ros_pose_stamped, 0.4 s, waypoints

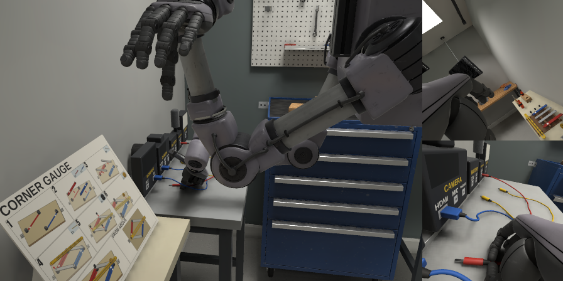R 544 -264 -2, 42 -6 -91, -17 -99 -2, 0, tips 16 35 108, 21 50 109, 5 45 65, -12 42 58, -28 39 53. L 407 406 497, 12 51 -85, -6 -85 -52, 96, tips 15 12 123, 26 -105 124, 5 -106 125, -16 -106 122, -40 -102 103. Base. Camera 252 862 571, 16 -93 -32, -99 -17 0
right_pose: {position: {x: 0.5444, y: -0.2641, z: -0.0021}, orientation: {x: 0.973, y: -0.086, z: 0.215, w: 0.011}}
right_gripper: {position: 0.0000}
right_thumb: {thumb_x: 0.0159, thumb_y: 0.0352, thumb_z: 0.1077}
right_index: {index_x: 0.0211, index_y: 0.0499, index_z: 0.1095}
right_middle: {middle_x: 0.0050, middle_y: 0.0447, middle_z: 0.0654}
right_ring: {ring_x: -0.0117, ring_y: 0.0422, ring_z: 0.0580}
right_little: {little_x: -0.0275, little_y: 0.0393, little_z: 0.0526}
left_pose: {position: {x: 0.4074, y: 0.4061, z: 0.4969}, orientation: {x: -0.961, y: 0.044, z: -0.050, w: 0.269}}
left_gripper: {position: 0.0960}
left_thumb: {thumb_x: 0.0150, thumb_y: 0.0120, thumb_z: 0.1231}
left_index: {index_x: 0.0259, index_y: -0.1054, index_z: 0.1244}
left_middle: {middle_x: 0.0050, middle_y: -0.1062, middle_z: 0.1253}
left_ring: {ring_x: -0.0161, ring_y: -0.1064, ring_z: 0.1217}
left_little: {little_x: -0.0397, little_y: -0.1020, little_z: 0.1032}
base: {forward: 0.0000, left: 0.0000, turn_left: 0.000}

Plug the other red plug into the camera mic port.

right_pose: {position: {x: 0.5448, y: -0.2641, z: -0.0021}, orientation: {x: 0.973, y: -0.086, z: 0.215, w: 0.011}}
right_gripper: {position: 0.0052}
right_thumb: {thumb_x: 0.0158, thumb_y: 0.0322, thumb_z: 0.1086}
right_index: {index_x: 0.0223, index_y: 0.0615, index_z: 0.1098}
right_middle: {middle_x: 0.0050, middle_y: 0.0437, middle_z: 0.0736}
right_ring: {ring_x: -0.0116, ring_y: 0.0409, ring_z: 0.0644}
right_little: {little_x: -0.0274, little_y: 0.0380, little_z: 0.0600}
base: {forward: -0.0001, left: 0.0000, turn_left: 0.000}
